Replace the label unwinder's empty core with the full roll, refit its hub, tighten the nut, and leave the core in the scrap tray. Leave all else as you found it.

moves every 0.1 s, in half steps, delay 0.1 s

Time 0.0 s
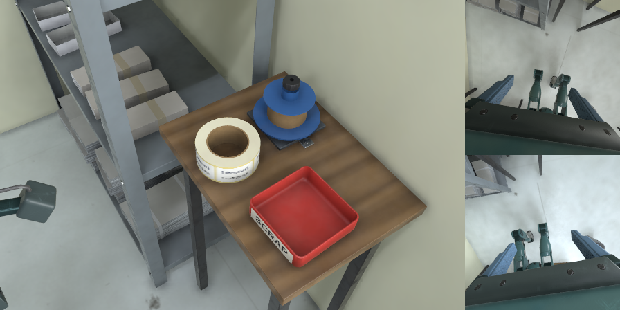C551 R440614293500600499561499421110e440573219 L392614362500600500560500420110e322571384

hold
B502499503
B506495511
B513489523
B520484534
B526479545
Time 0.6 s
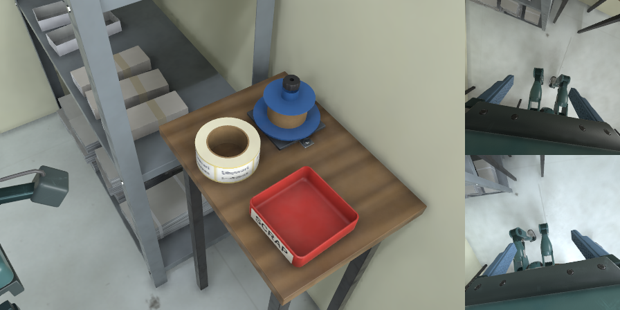C551 R442614296500600499564499423110e445573222 L392614363500600500563500422110e321571383

B532475554
B537472563
B541470570
B544467575
B546466578
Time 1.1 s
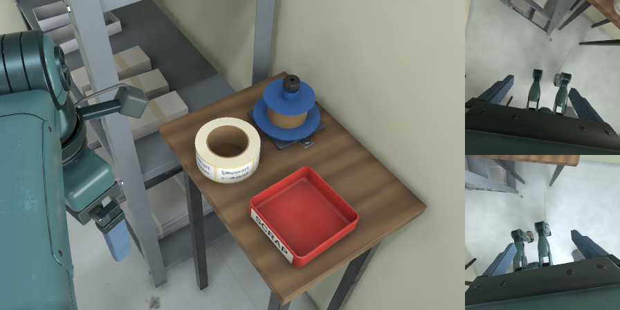C551 R457614318500600499578499437110e474573246 L395614373500600500577500436110e321571378

B547465579
B548465580
B547466578
B544468574
B540470569
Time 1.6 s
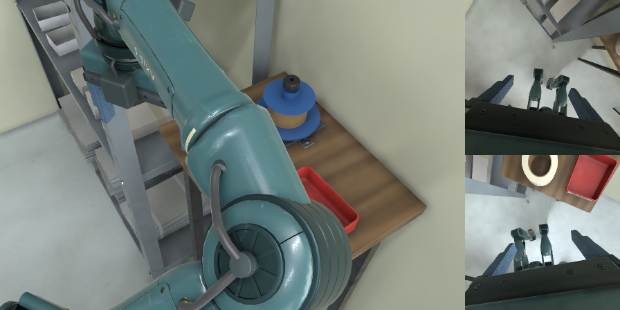C551 R471614356500600499593499464110e507573288 L395614389500600500593500463110e322571372

B536473563
B531476554
B526480544
B519485533
B513490522
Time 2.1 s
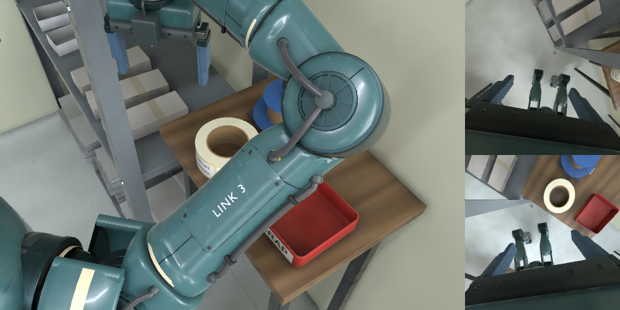C551 R473614381501600499599499483110e522573325 L391614399500600500598500482110e324571367

B506495511
hold
hold
hold
hold
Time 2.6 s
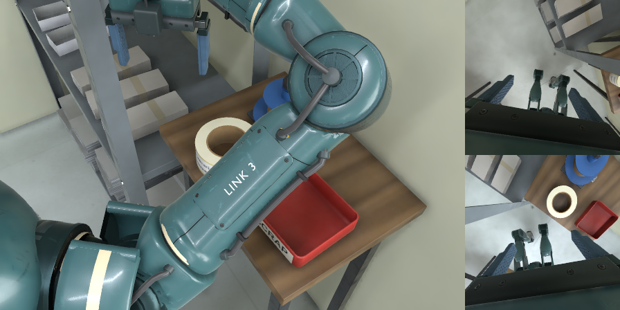C551 R472614385501600499599499486110e524573332 L390614400500600500599500485110e324571366

E499500
E486501
E459503
E424505
E394507
E379508
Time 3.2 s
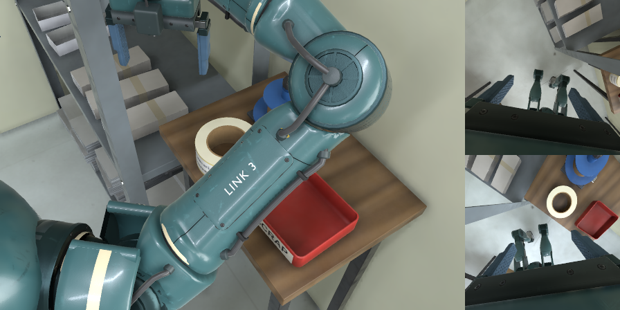C551 R473614385501600499599499486110e524573332 L390614400500600500599500485110e324571366

E383508
E407506
E442504
hold
hold
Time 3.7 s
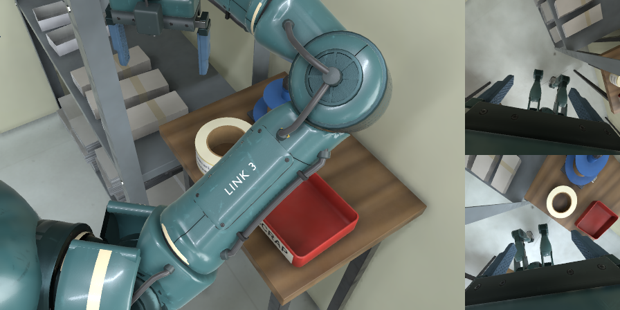C551 R473614385501600499599499486110e524573332 L390614400500600500599500485110e324571366

hold
hold
hold
hold
R507504505500512500460
R518510510502526501460
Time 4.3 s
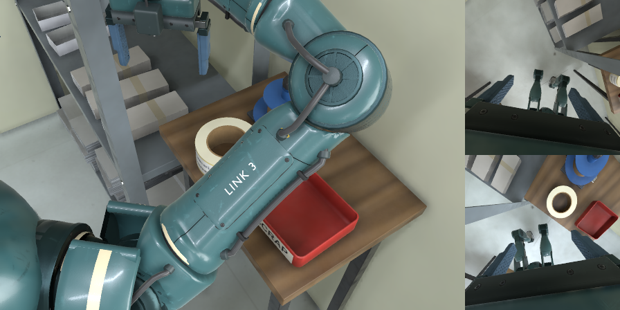C551 R473614385501600499599499486110e524573332 L390614400500600500599500485110e324571366

R534518521502550501460
R550526530500572500460e510506490
R564534537499592502467e510506490
R571538542500604500500e518520498
R574540544500610500500e520526506
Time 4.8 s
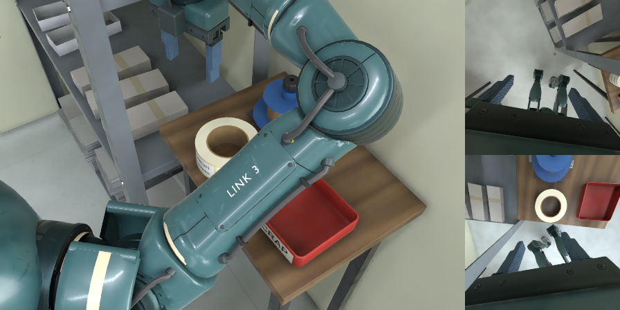C551 R484620392500600500574500432069e526574330 L390614400500600500599500485110e324572366

R576540545500612500500e522532510
R577540544500612500500e519532511
R575540542500612500500e519536515
R574540544500612500500e516536519
R574540544500612500500e511532520
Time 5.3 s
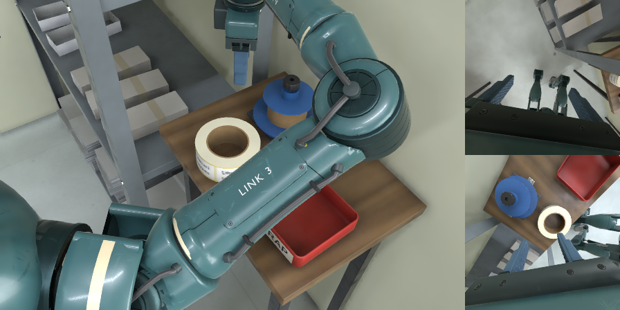C551 R502630402500600500492500400058e531582333 L390614400500600500599500485110e324571366

R575540542501612498500e508532520
R574540541501610498500e504530522
R568536539500600500500e500524524
R558530535500586500500e500526524
R542520524501562498500e500520517
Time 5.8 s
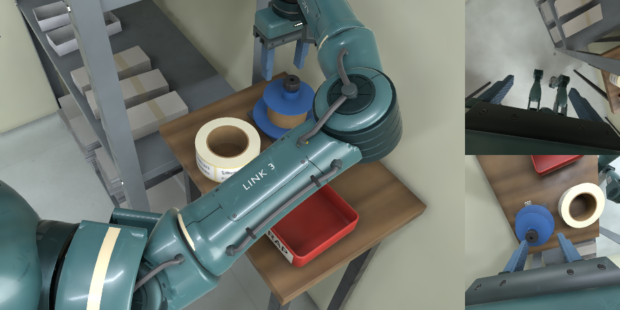C551 R521640413500600500413499451058e533590339 L390614400500600500599500485110e324571366

R527514514501538498500
R512506508501518498500
hold
R500500500500500500500
hold
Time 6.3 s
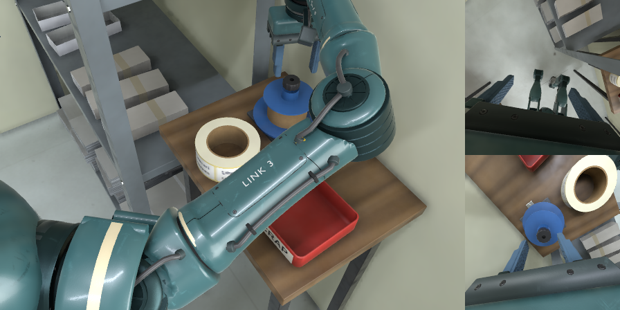C551 R527643417500600500402500481058e533593342 L390614400500600500599500485110e324571366

R500500500500500500488
R499508502500506500500
R499518502500512500500
R499532502500520500500
R498540503500524500500
R496538502500522500500
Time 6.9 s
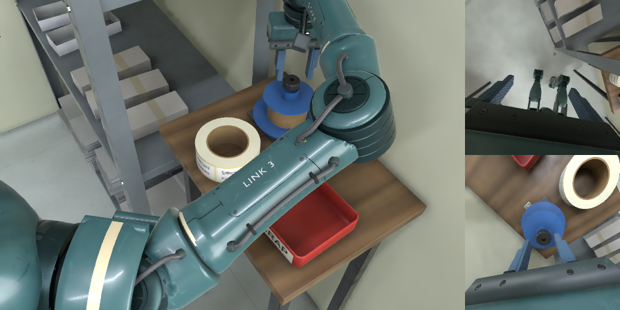C551 R527647417500600500401500489046e533594342 L390614400500600500599500485110e324571366

R499526502500518500460
R499512502500510500460
R499504502500502500463
R502502501500500500500
R502502501500492500500
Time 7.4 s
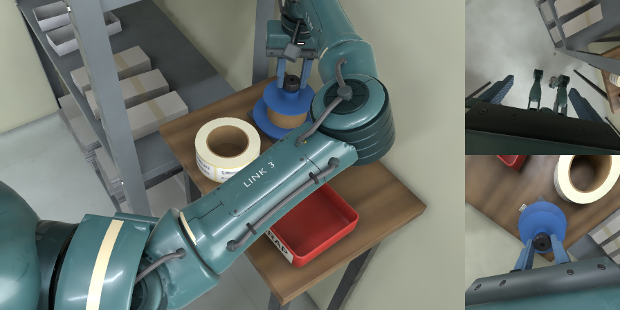C551 R526652417500600500400500502033e534596343 L390614400500600500599500485110e324571366

R502502501500450500500
R502502501500404500500
R502502501500378500500
R502502501500372500500
R502502501501372498500
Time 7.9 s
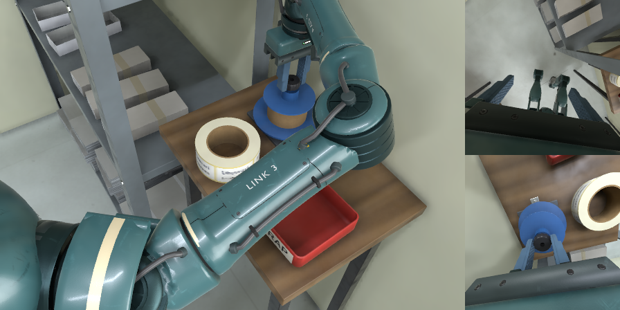C551 R526652418500600500413500450033e534598343 L390614400500600500599500485110e324571366

R502502501501372498500
R502502501500374500500e503508499
R502502501501374498500
R502502501501372498500
R502502501500372500500e501504498
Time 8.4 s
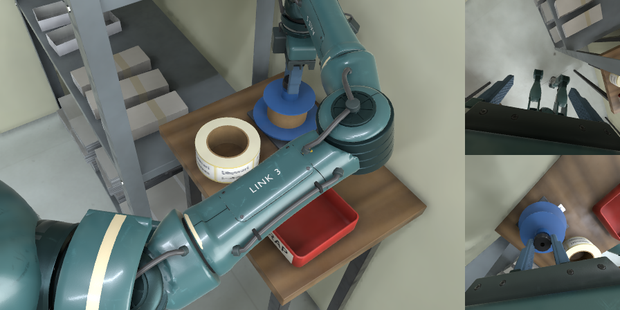C551 R526652417500600500518500402033e535601343 L390614400500600500599500485110e324571366

R502502501500374500500
R502502501501374498500
R502502501501376498500
R502502501500386500510
R502502501500430500508
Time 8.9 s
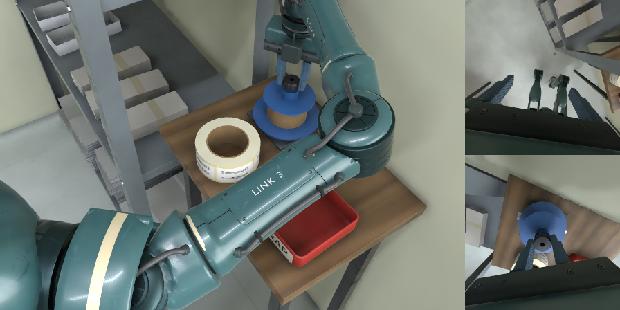C551 R526652417500600500596500473033e536603343 L390614400500600500599500485110e324571366

R502502501500488500500
R500500500501552498500e499492497
R500500500500598500500
R500500500502620501500
R500500500502626501500e498490499
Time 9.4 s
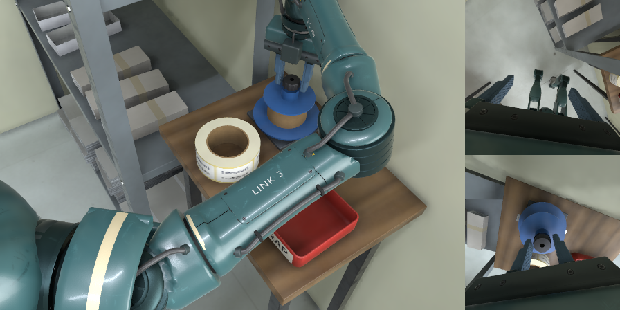C551 R527652418500600500586500449041e536603343 L390614400500600500599500485110e324571366

R500500500500626500500
R497498501500626500500
R500500500500624500500
R500500500500624500500e497490498
R500500500500624500500
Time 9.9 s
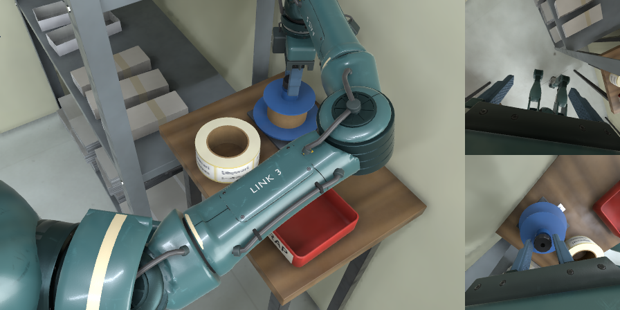C551 R527652418500600500492500400041e536601343 L390614400500600500599500485110e324571366

R500500500502626501500
R500500500502626501500e498492499
R500500500499624502500
R500498500499618502500
R500500500500606500460e497488498
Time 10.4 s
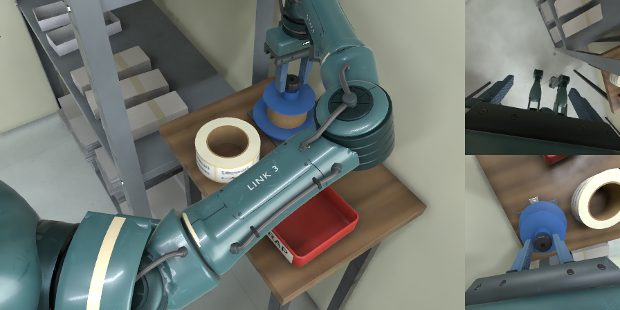C551 R526652418500600499407500463041e535599343 L390614400500600500599500485110e324571366

R500500500500562500500
R500500500500508500500
R502500501500446500500
R502500501501400498500
R502500501501378498500
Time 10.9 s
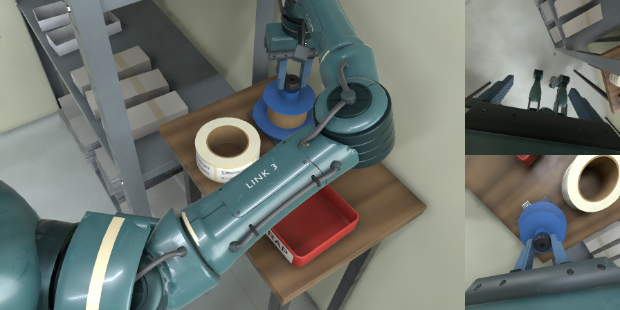C551 R526652417500600499403500475032e534598343 L390614400500600500599500485110e324571366

R502500501500374500500e502508501
R502500501500376500500
R502500501501374498500
R502500501501374498500e503506499
R502500501501376498500
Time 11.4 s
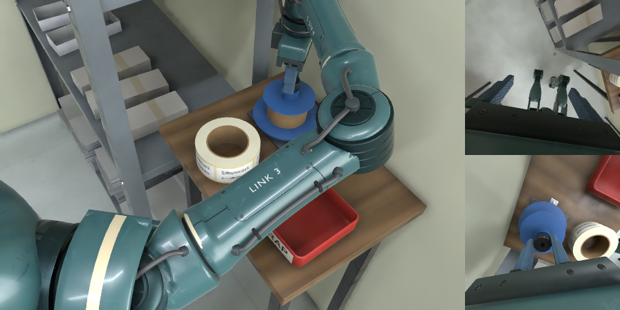C551 R526652418500600500480500402032e535600343 L390614400500600500599500485110e324571366

R502500501501374498500
R502500501501374498500
R502500501501376498500e502504497
R502500501500376500500
R502500501500380500500
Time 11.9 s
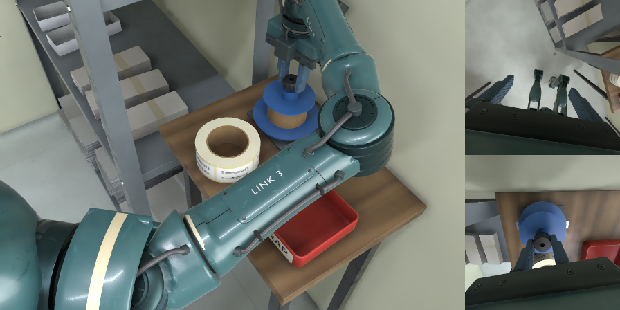C551 R526652417500600499579500439032e536602343 L390614400500600500599500485110e324571366

R502500501503394499500
R502500501503434499500
R502500501500474500500
hold
hold
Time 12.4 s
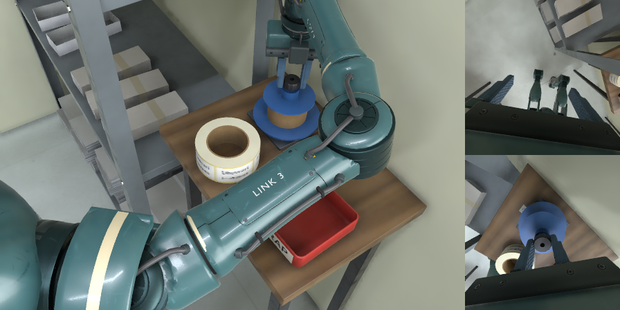C551 R526652418500600500600500496032e536604343 L390614400500600500599500485110e324571366

R502500501500506500510
R502500501500520500509
R500500500500560500500e498490496
R498500499500598500500
R498500499500620500500
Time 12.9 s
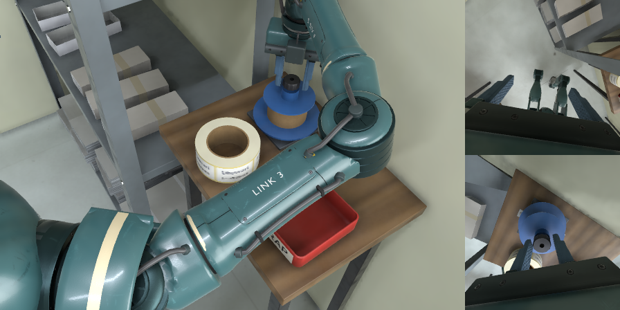C551 R527652418500600500595500469041e536603343 L390614400500600500599500485110e324571366

R500500500500624500500
R500500500502624501500e499490497
R500500500502626501500
R500500500500626500500
R500500500499626502500
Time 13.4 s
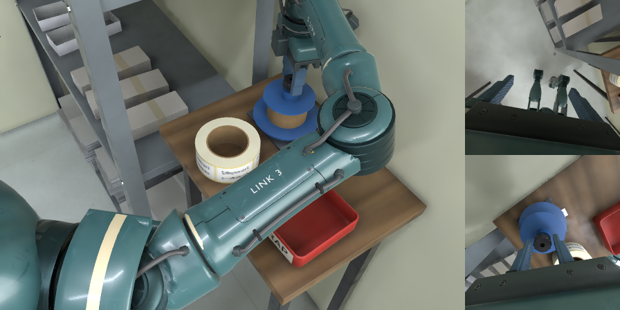C551 R527652418500600500525500403041e536601343 L390614400500600500599500485110e324571366

R500500500500624500500e496488499
R500500500500624500500
R497498501500624500500
R500500500502624501500
R500500500502620501500e497488498
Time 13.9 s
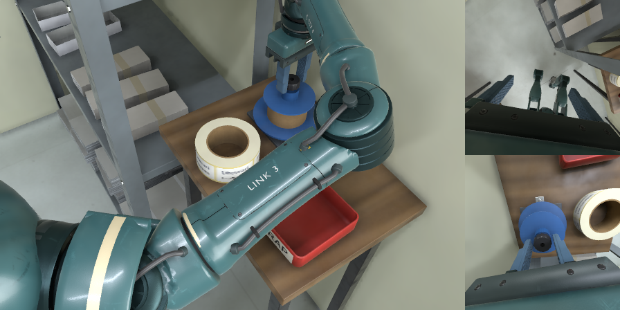C551 R526652418500600500417500444041e535599343 L390614400500600500599500485110e324571366

R500500500500606500460
R500498500500560500500
R500500500500508500500
R500500500500446500500
R500500500500402500500
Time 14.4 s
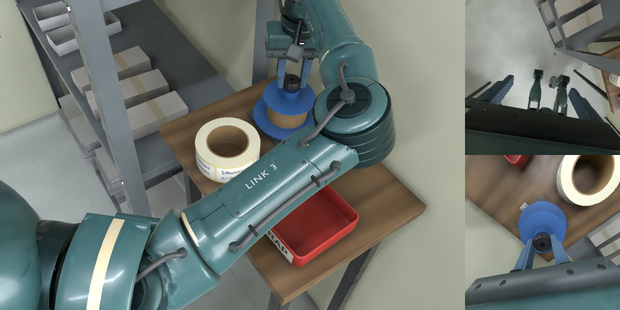C551 R526652418500600500400500497032e534597342 L390614400500600500599500485110e324572366

R500500500500380500500
R501500498500374500500e503504499
R501500498500374500500
R501500498501374498500
R500500500501376498500
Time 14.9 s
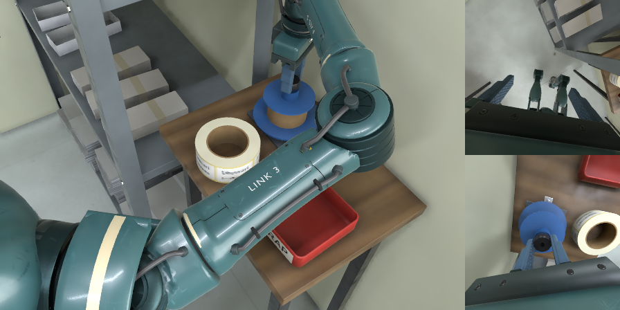C551 R526652418500600500459500409032e535599343 L390614400500600500599500485110e324571366

R502500501501374498500
R502500501501376498500e502504501
R502500501501376498500
R502500501501374498500
R502500501501376498500
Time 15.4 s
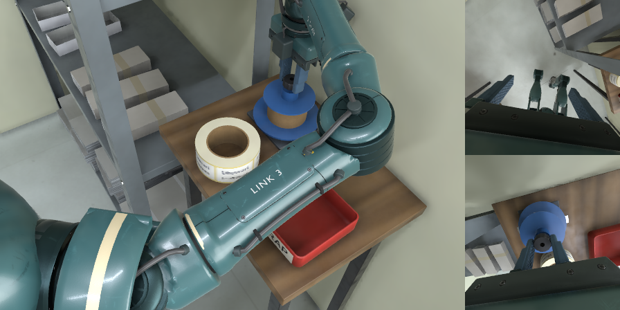C551 R526652417500600499555500416032e536602343 L390614400500600500599500485110e324571366

R502500501501380498500e501504498
R502500501503394499510
R502500501503438499509
R502500501501492498500
R500500500500554500500
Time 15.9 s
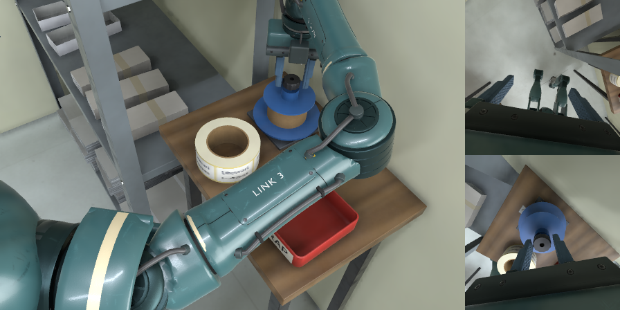C551 R527652418500600500600500493041e536603343 L390614400500600500599500485110e324571366

R498500499500600500500
R500500500500620500500e498490496
R500500500500624500500
R499500502502626501500
R500500500502626501500e498490499
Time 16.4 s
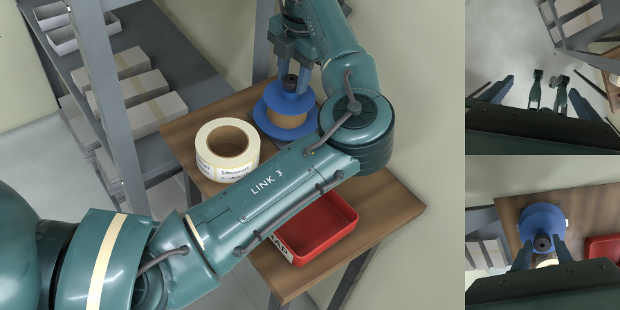C551 R527652417500600500564499424041e536602343 L390614400500600500599500485110e324571366

R500500500500624500500
R498498499500624500500
R498500499500624500500
R500500500502626501500e497490501
R500500500502626501500
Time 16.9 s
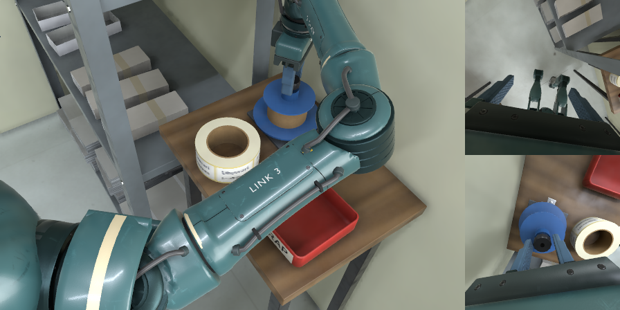C551 R526652417501600500460500408041e535600343 L390614400500600500599500485110e324571366

R500500500502624501500
R500500500499618502500e494488501
R500500500499604502460
R500500500500562500500
R500500500500508500500
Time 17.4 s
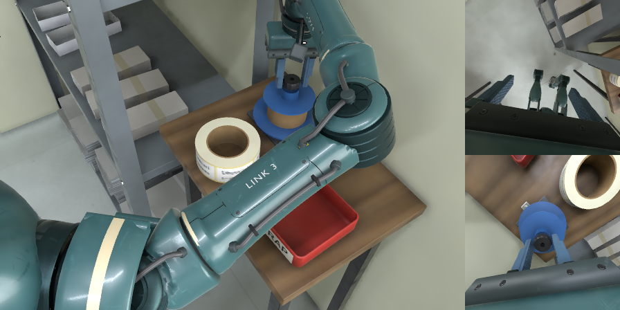C551 R526652417500600500400500496034e534597343 L390614400500600500599500485110e324571366

R500500500500446500500
R500500500500402500500
R500500500500380500500
R500500500501374498500e503506499
R500500500501374498500
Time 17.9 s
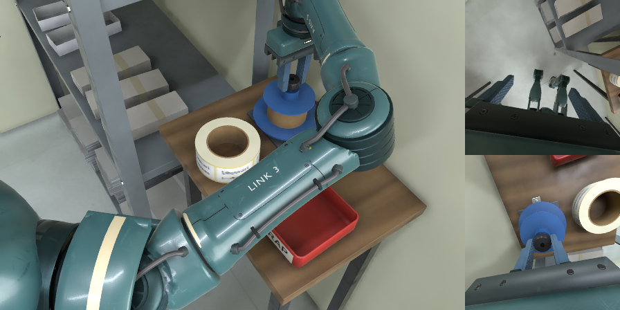C551 R526652417500600500423500436033e535599343 L390614400500600500599500485110e324571366

R500500500501376498500
R500500500501376498500
R500500500501374498500e503504499
R500500500501374498500
R500500500500374500500
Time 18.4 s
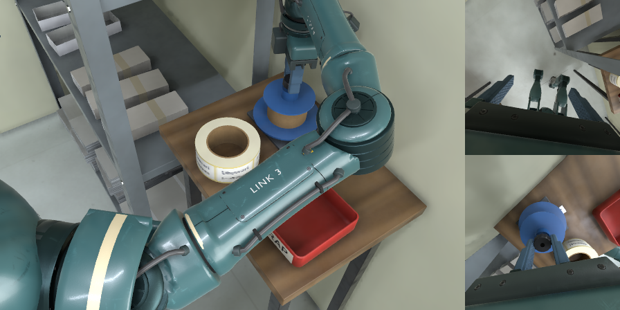C551 R526652417500600500513500401033e536601343 L390614400500600500599500485110e324571366

R500500500500374500500
R500500500500376500500e501504498
R500500500500380500500
R500500500500394500510
R500500500500438500509
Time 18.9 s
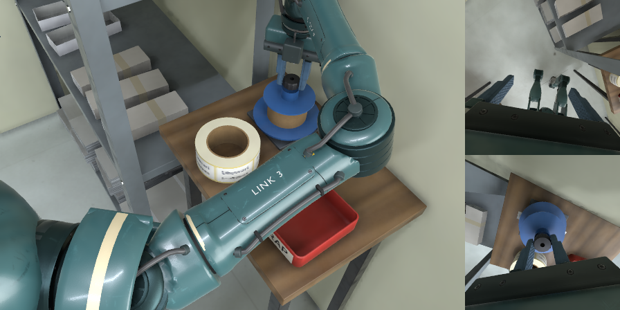C551 R526652418500600500597500476033e536602343 L390614400500600500599500485110e324571366

R500500500500492500500
R500500500500554500500
R500500500500600500500e499492494
R500500500502622501500
R500500500500624500500
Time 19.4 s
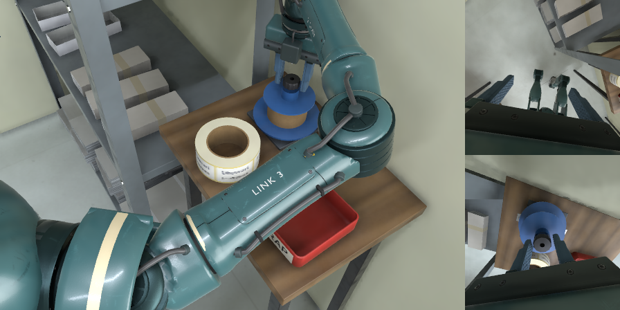C551 R526652418500600500586500449042e536603343 L390614400500600500599500485110e324571366

R500500500500626500500
R500500500500626500500e497488498
R500500500502626501500
R500500500502624501500
R500500500499624502500
